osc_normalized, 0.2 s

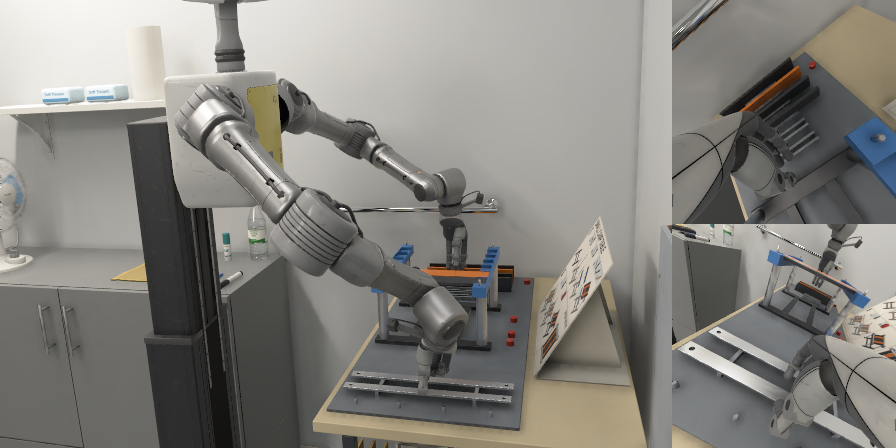R 463 -162 38, -20 2 -98, 10 99 0, 18, tips 16 26 122, 17 75 124, 7 47 81, -11 44 71. L 517 410 118, -5 -50 -87, -11 -86 50, 15, tips 16 -35 134, 25 -67 135, 6 -66 135, -12 -67 131. Base. Camera 578 -1435 687, -21 95 -23, 98 20 -6

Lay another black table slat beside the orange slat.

[0.000, 0.000, 0.000, 0.000, 0.000, 0.000, 0.64, 0.000, 0.000, 0.000, 0.000, 0.000, 0.000, 0.000, 0.000, 0.000, 0.000, 0.000, 0.000, 0.059, 0.287, -0.084, 0.377, -0.028, 0.009, 0.70, 0.000, 0.000, 0.000, 0.000, 0.000, 0.000, 0.000, 0.000, 0.000, 0.000, 0.000, 0.000, 0.000, 0.000, 0.000]
